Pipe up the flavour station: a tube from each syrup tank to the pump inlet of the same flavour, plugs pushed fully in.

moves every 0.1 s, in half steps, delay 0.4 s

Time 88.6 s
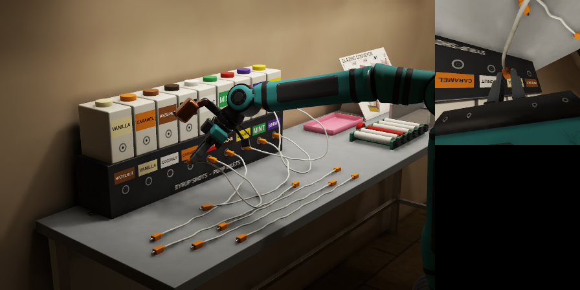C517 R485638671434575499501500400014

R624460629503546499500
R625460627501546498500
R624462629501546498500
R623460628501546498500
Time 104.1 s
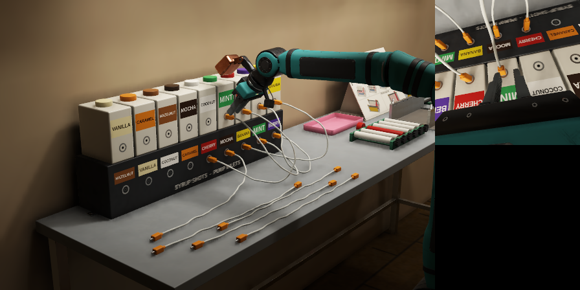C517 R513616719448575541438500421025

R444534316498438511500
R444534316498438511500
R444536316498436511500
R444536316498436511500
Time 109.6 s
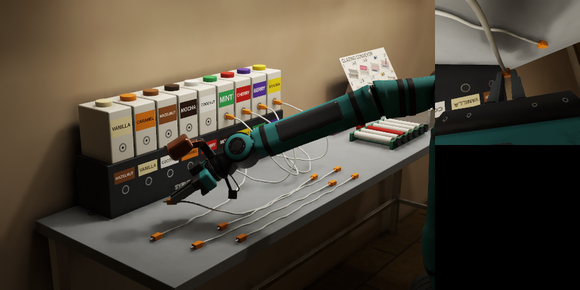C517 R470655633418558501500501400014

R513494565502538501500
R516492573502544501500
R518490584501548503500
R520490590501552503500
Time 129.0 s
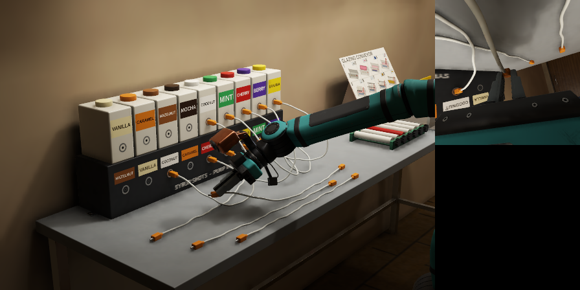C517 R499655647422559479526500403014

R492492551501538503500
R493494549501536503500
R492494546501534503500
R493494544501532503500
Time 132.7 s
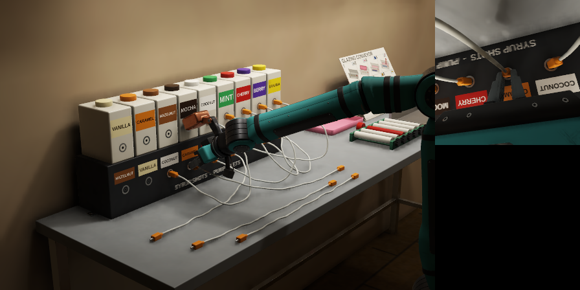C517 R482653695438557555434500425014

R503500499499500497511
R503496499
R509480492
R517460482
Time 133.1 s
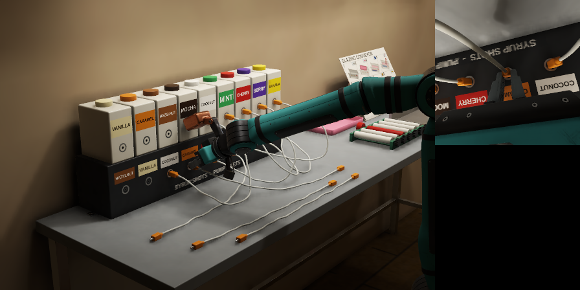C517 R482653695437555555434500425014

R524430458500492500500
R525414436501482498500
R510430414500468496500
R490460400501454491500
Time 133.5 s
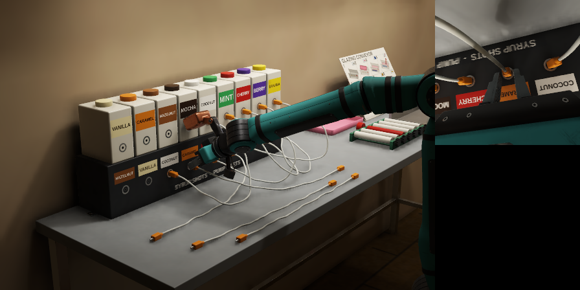C517 R482652695438556555434500425025

R474490393502444489500
R467506393502440489500
R467510393501438491500
R467512396499438490500
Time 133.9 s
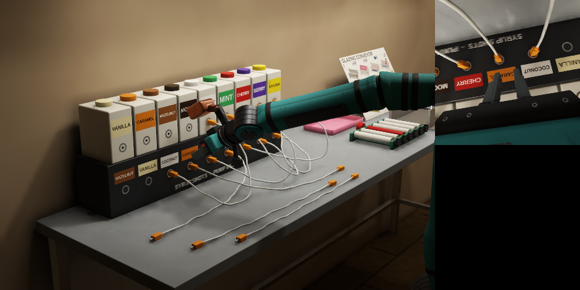C517 R485640683433557547444502417025

R466514391500434488500
R463516384500428488500
R461516374500422488500
R460518362498414487500
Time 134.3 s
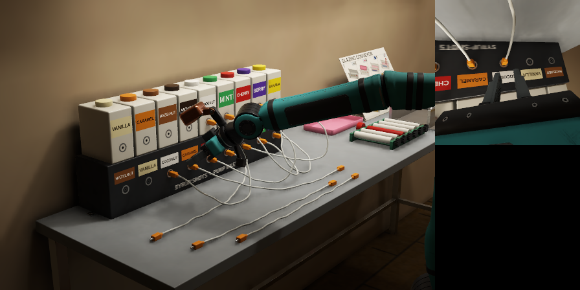C517 R481642669426561527469505405025

R459520350499408486500
R459522343500402484500
R461524339498402483500
R462524342498404483500
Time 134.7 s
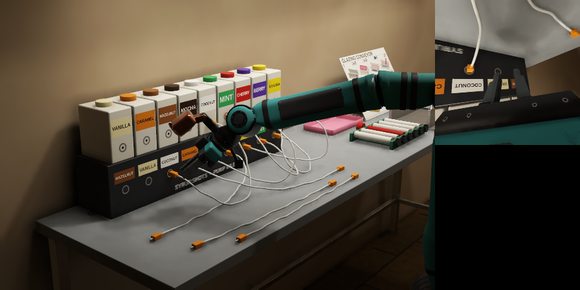C517 R474645648426567496512507401025

R467524357497414485500
R474530393497438489500
R482534430497462494500
R492526466498482496500
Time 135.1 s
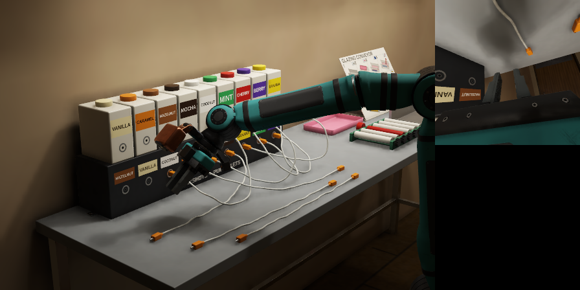C517 R469648627440573466554505416025

hold
hold
hold
hold
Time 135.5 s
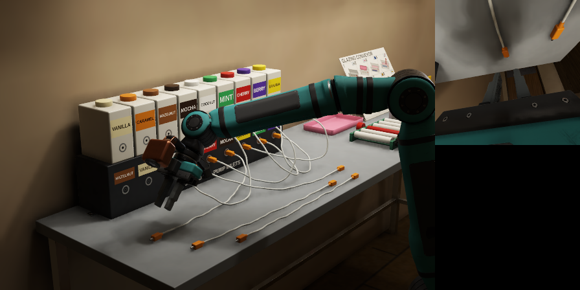C517 R465653610459575449578501438025

R498514496
R492532493500502500500
R488556489
R485572487500504500500
R485570487
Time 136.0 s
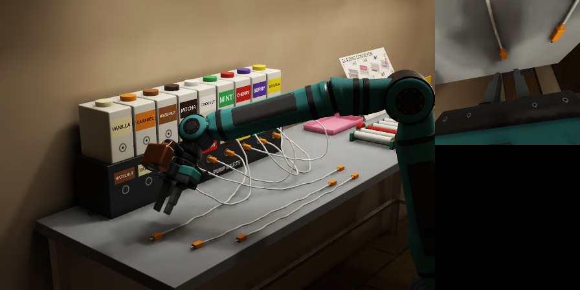C517 R464654609460575448579500439025

R486558488
R493536492
hold
hold
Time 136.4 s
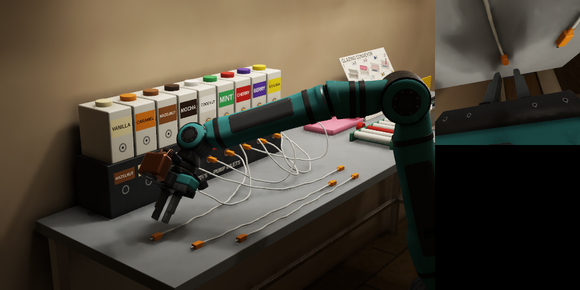C517 R463662608460576448579500439025

R503500499500500500475
hold
hold
hold
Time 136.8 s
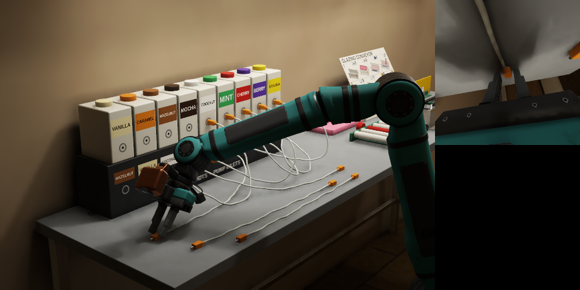C517 R461669606459576449578500438025

hold
hold
R505480503
R510462510
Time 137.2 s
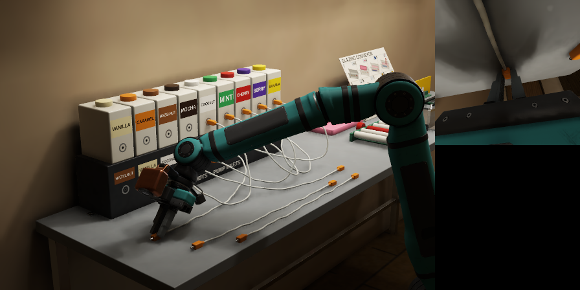C517 R461670606459576449578500438014

R517430526500506500500
R525410544502514501500
R534402577502536501500
R544408608499558502500
R550418630499576502500
R552424643501584503500
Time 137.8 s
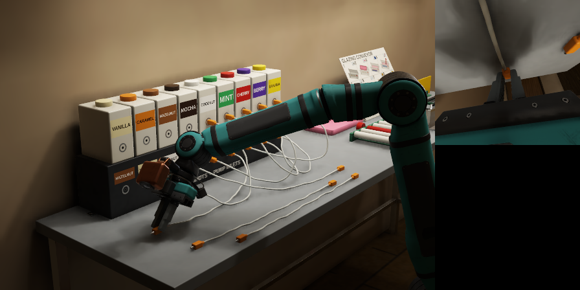C517 R462664608459576449578500437014

R553428645502588501500
R553430645502590501500
R554430646502592501500
R557430646502592501500
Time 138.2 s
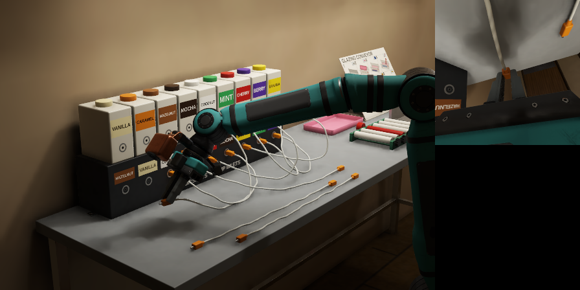C517 R468650624446575463556499417014

R559430647502592501500
R561428648502592501500
R562428649503592499500
R562428649504590500500
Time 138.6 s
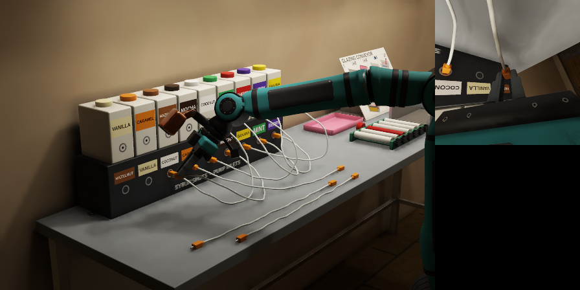C517 R475640646435576491512499401014

R550434642504580500500
R530444628504566500500
R505462600503544499500
R487480571503526499500
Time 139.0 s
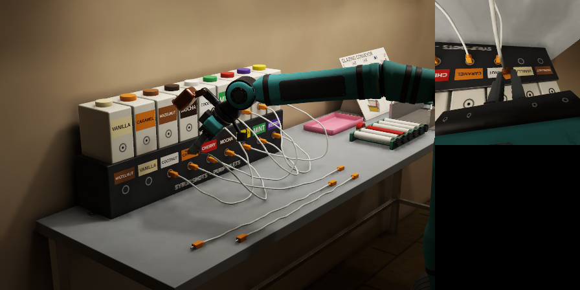C517 R484630669439576522465499406014

R484490539
R489496519
R496496507
hold
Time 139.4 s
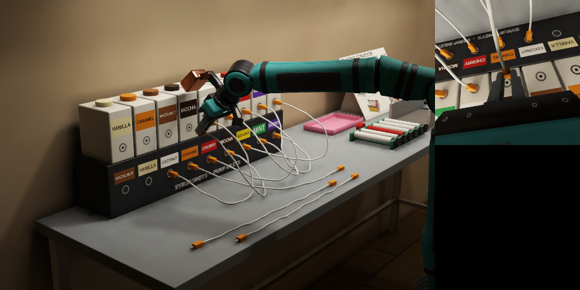C517 R488622688450576542436500423014

hold
hold
R494500506
R489500512
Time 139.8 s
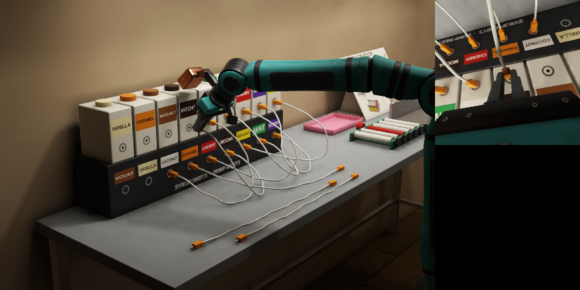C517 R486621691451575544433500425014

R483500518
R479500520
R479498520
R479498520
R479498520
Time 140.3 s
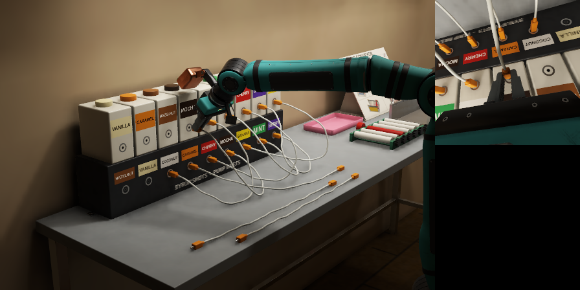C517 R485621692451575544433500425014

R480498519
R485498514
hold
hold
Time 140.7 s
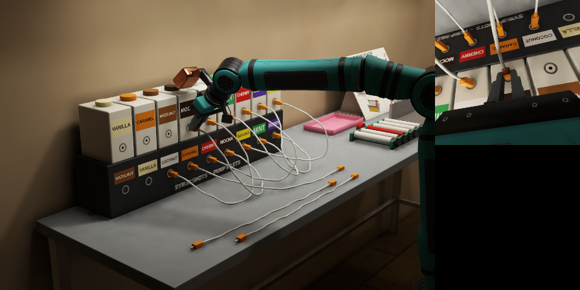C517 R482622695452576543433500425014

hold
hold
R498500503
R505500499
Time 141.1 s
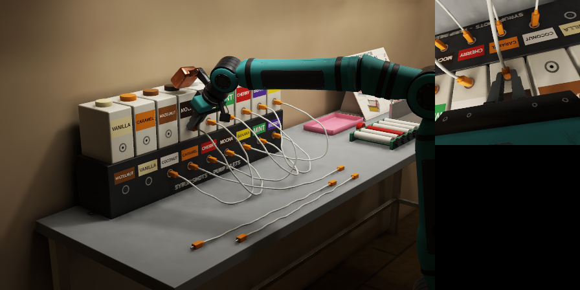C517 R481621695453577543433501425015

R506500497
hold
hold
R505500499500500500500
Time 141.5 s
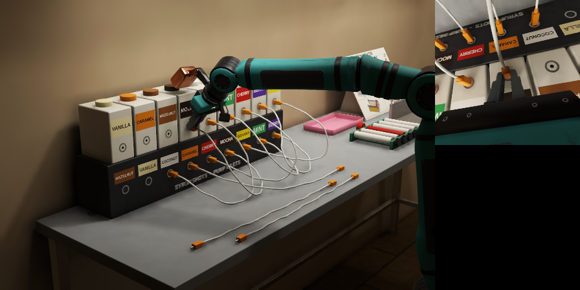C517 R481621696452576543433500425014

hold
hold
R503498499498500499511
R504496498
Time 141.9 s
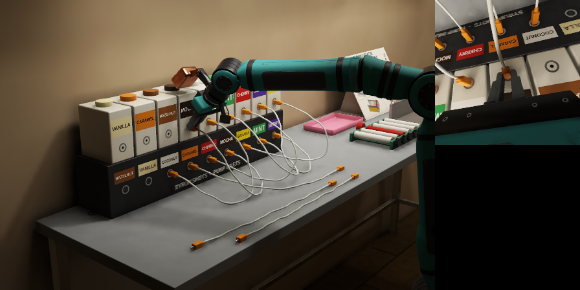C517 R481622696451575544434500425014

R511480493
R517460482
R529434461500494500500
R538422434501486503500
R535448395501464505500
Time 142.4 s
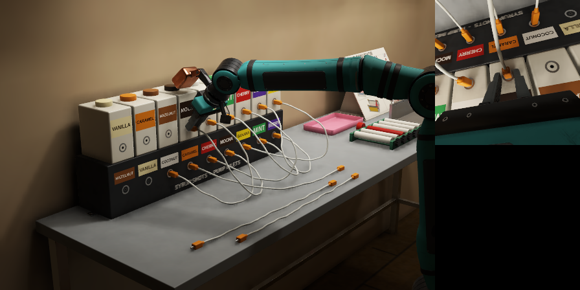C517 R481622696451575544434500425025

R525492360499444509500
R516532336500426512500
R509554323499416513500
R509564319498412515500
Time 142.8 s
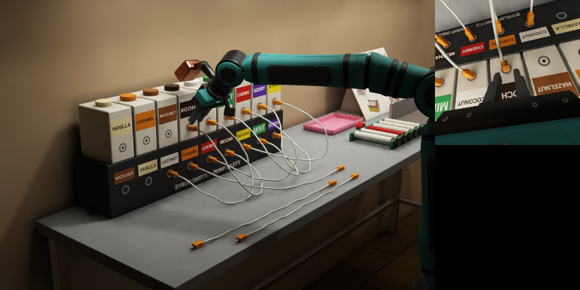C517 R485613689449575542437500423025

R510566317497410517500
R513566316497408517500
R515566317497408517500
R516566315497408517500
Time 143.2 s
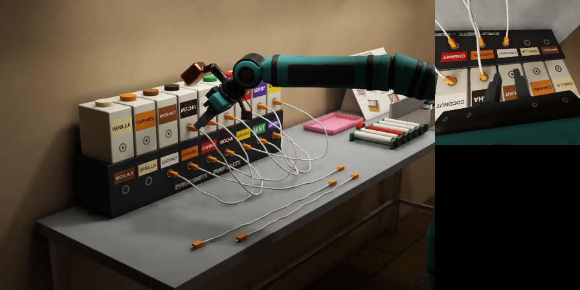C517 R488617665433572519470498405025

R518566316497410517500
R519568317497410514500
R521572323497416514500
R516588355497432510500
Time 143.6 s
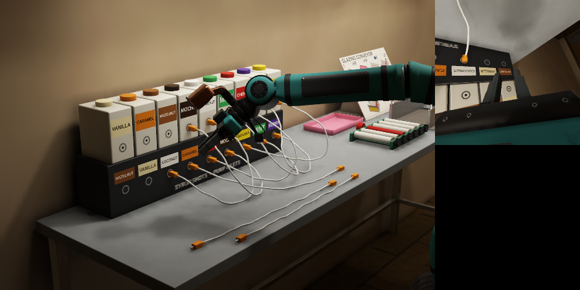C517 R490626640427567489512497401025

R509600392498452508500
R505596436498472503500
R499580465
R499550486497494501500
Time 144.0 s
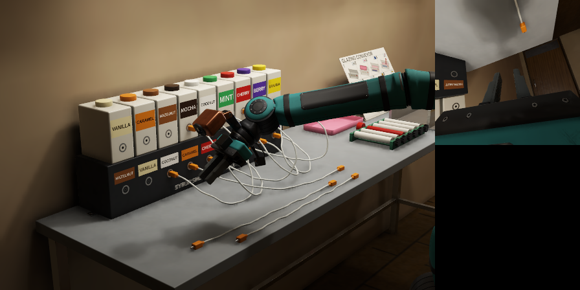C517 R493638609437561453560499420025

R501526494
hold
hold
hold
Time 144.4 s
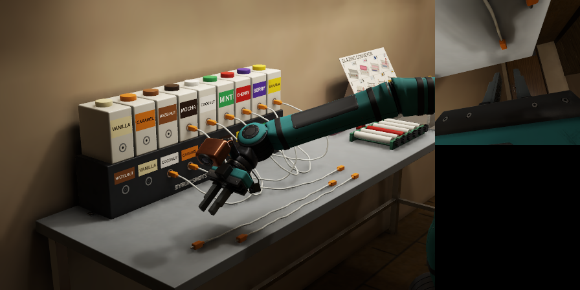C517 R493651599443559443571501430025

hold
R497514498
R490532494
R480554486500502500500
